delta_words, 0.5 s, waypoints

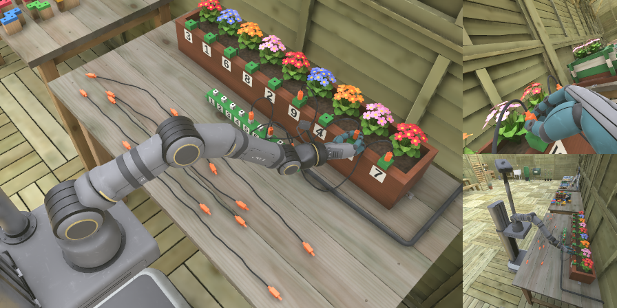R 335 867 726, 57 24 78, 82 -16 -55, 6, tips 19 32 104, 20 52 107, 3 50 106. Base. Camera 1035, 0 79 61, 100 0 0

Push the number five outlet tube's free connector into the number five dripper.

R right 2 up 4 near 1 tipaway 3 tipleft 6 close 6t498528485i496475488m500488494 B500500500
